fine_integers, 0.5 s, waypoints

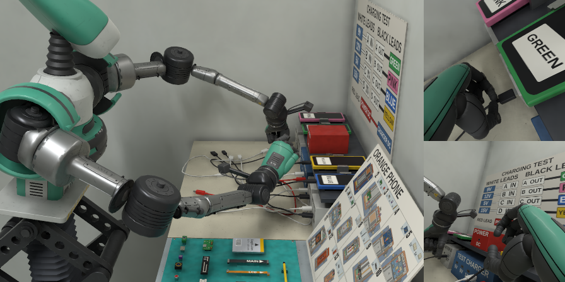R 584 160 152, 24 89 -38, 43 26 87, 6, tips 17 31 106, 18 62 108, 6 43 74, -10 40 66, -21 39 60. L 614 450 34, 17 -4 -98, 3 -100 5, 0, tips 15 -38 107, 19 -52 109, 7 -45 63, -10 -43 56, -22 -42 50. Base. Camera 503 -1185 714, -8 93 -36, 100 8 -2
58363,15967,15156,-7787,-24438,-17154,638,1747,3143,10637,1836,6231,10765,625,4331,7430,-960,4015,6642,-2085,3907,5966,61365,44991,3438,30851,557,2644,0,1461,-3842,10710,1888,-5204,10911,689,-4489,6281,-982,-4274,5603,-2215,-4241,5045,0,0,0

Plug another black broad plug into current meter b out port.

58483,15982,15063,-7798,-24431,-17139,658,1748,3139,10638,1832,6242,10771,622,4339,7493,-970,3954,6602,-2060,3906,5967,62675,45013,3593,30855,459,2650,0,2050,-5965,9176,2366,-3242,9259,689,-4488,6292,-994,-4274,5616,-2171,-4218,5078,-2,1,1
